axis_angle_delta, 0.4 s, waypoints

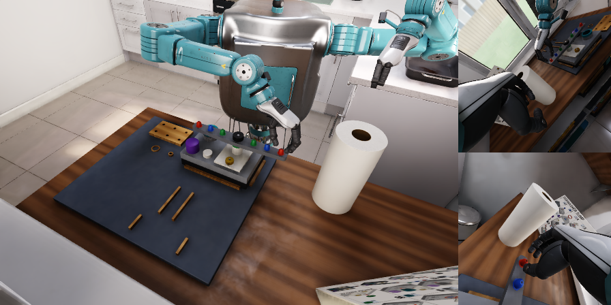R 500 51 169, 5 8 -100, 51 86 9, 24, tips 15 27 124, 24 66 125, 6 66 126. L 330 298 280, 0 0 -100, -87 50 0, 12, tips 17 -27 106, 18 -66 108, 7 -43 74. Base. Camera 1066 -28 650, -72 -9 -68, -14 99 2

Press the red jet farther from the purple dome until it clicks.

right position: 0.2 -0.2 0.8; rotation: 0.88 -0.48 0.00 8.6; gripper: 2.4; thumb: 0.0 -0.1 0.0; index: 0.0 0.0 0.0; middle: 0.0 0.0 0.0
left position: 0.0 0.0 0.0; gripper: 1.3; thumb: 0.0 0.0 0.0; index: 0.1 0.0 0.0; middle: 0.0 0.0 0.0
